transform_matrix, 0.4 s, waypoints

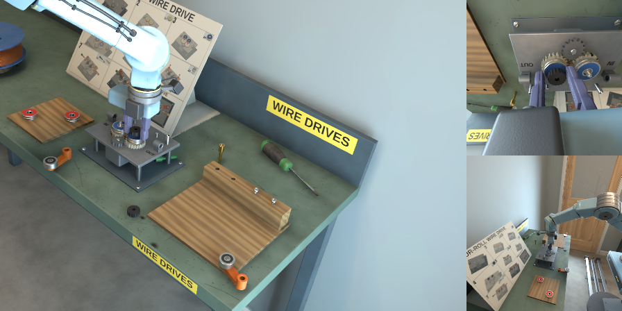R 628 25 89, -2 0 -100, -20 98 1, 32. Base. Camera -2 -619 707, 68 44 -59, 62 -77 14
matrix: -0.980 -0.200 -0.021 0.628 -0.200 0.980 0.005 0.025 0.019 0.009 -1.000 0.089; gripper: 0.032
base: 0.000 0.000 0.000

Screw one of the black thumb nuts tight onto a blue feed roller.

matrix: -0.400 -0.916 -0.019 0.640 -0.917 0.400 0.006 0.035 0.002 0.020 -1.000 0.090
